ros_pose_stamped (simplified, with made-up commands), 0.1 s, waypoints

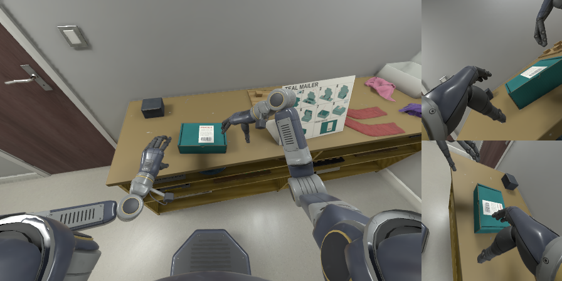R 513 -112 946, -6 3 -100, 48 87 0, 96, tips 15 -12 123, 21 105 125, 4 107 126, -13 106 121, -28 105 102. L 441 178 926, 75 -14 -64, -63 11 -77, 96, tips 15 12 123, 21 -106 124, 4 -106 126, -13 -106 121, -28 -104 103. Base. Head -1 51. Camera 109 -1 1413, 63 -1 -78, -1 -100 0
right_pose: {position: {x: 0.5130, y: -0.1122, z: 0.9464}, orientation: {x: -0.250, y: -0.968, z: -0.008, w: 0.031}}
right_gripper: {position: 0.0960}
right_thumb: {thumb_x: 0.0151, thumb_y: -0.0121, thumb_z: 0.1230}
right_index: {index_x: 0.0211, index_y: 0.1047, index_z: 0.1246}
right_middle: {middle_x: 0.0042, middle_y: 0.1066, middle_z: 0.1256}
right_ring: {ring_x: -0.0127, ring_y: 0.1065, ring_z: 0.1214}
right_little: {little_x: -0.0282, little_y: 0.1047, little_z: 0.1020}
left_pose: {position: {x: 0.4411, y: 0.1776, z: 0.9262}, orientation: {x: -0.583, y: 0.694, z: -0.326, w: 0.269}}
left_gripper: {position: 0.0960}
left_thumb: {thumb_x: 0.0148, thumb_y: 0.0121, thumb_z: 0.1230}
left_index: {index_x: 0.0215, index_y: -0.1058, index_z: 0.1242}
left_middle: {middle_x: 0.0036, middle_y: -0.1057, middle_z: 0.1257}
left_ring: {ring_x: -0.0128, ring_y: -0.1064, ring_z: 0.1212}
left_little: {little_x: -0.0276, little_y: -0.1035, little_z: 0.1027}
base: {forward: 0.0000, left: 0.0000, turn_left: 0.000}
head: {pan: -0.009, tilt: 0.888}

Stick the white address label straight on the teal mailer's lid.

right_pose: {position: {x: 0.4997, y: -0.1940, z: 0.9517}, orientation: {x: -0.369, y: -0.925, z: -0.068, w: 0.060}}
right_thumb: {thumb_x: 0.0151, thumb_y: -0.0119, thumb_z: 0.1231}
right_index: {index_x: 0.0211, index_y: 0.1061, index_z: 0.1240}
right_middle: {middle_x: 0.0041, middle_y: 0.1067, middle_z: 0.1255}
right_ring: {ring_x: -0.0127, ring_y: 0.1066, ring_z: 0.1213}
right_little: {little_x: -0.0282, little_y: 0.1048, little_z: 0.1022}
left_pose: {position: {x: 0.4414, y: 0.1780, z: 0.9256}, orientation: {x: -0.583, y: 0.693, z: -0.326, w: 0.270}}
left_thumb: {thumb_x: 0.0148, thumb_y: 0.0123, thumb_z: 0.1230}
left_index: {index_x: 0.0214, index_y: -0.1058, index_z: 0.1244}
left_middle: {middle_x: 0.0036, middle_y: -0.1059, middle_z: 0.1257}
left_ring: {ring_x: -0.0128, ring_y: -0.1066, ring_z: 0.1212}
left_little: {little_x: -0.0278, little_y: -0.1050, little_z: 0.1022}
base: {forward: 0.0008, left: 0.0005, turn_left: 0.000}
head: {pan: -0.021, tilt: 0.887}
